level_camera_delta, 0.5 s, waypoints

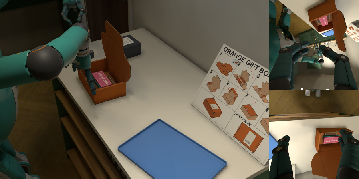R -210 756 1092, -4 98 21, -52 -20 83, 126, tips 0 -77 145, 12 76 145, -12 76 145. L -309 697 1519, 17 51 -84, 97 -21 7, 30, tips 0 24 146, 12 -23 147, -12 -23 147. Base. Camera 947, -1 60 80, 100 1 0

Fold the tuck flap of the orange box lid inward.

R536493508503482498490t500514501i500488501m500488501 L550492493481482502501t500501501i500500500m500500500
